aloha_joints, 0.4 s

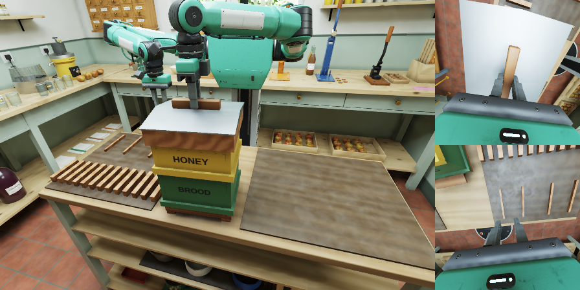R joints 115 56 -113 119 -78 82 55, 501 -267 262, 0 0 -100, 7 -100 0, 28. L joints 107 1 -99 47 -72 96 -41, 732 -10 372, 0 1 -100, -100 -7 0, 20. Torso joints 663. Camera 1273 218 587, -81 -25 -52, -28 96 -4
[1.875, 0.021, -1.726, 0.818, -1.256, 1.672, -0.708, 0.18, 2.012, 0.975, -1.965, 2.071, -1.369, 1.436, 0.963, 0.26, 0.663]

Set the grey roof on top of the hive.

[1.858, 0.030, -1.731, 0.839, -1.264, 1.652, -0.698, 0.00, 2.012, 0.976, -1.965, 2.072, -1.370, 1.436, 0.964, 0.26, 0.663]
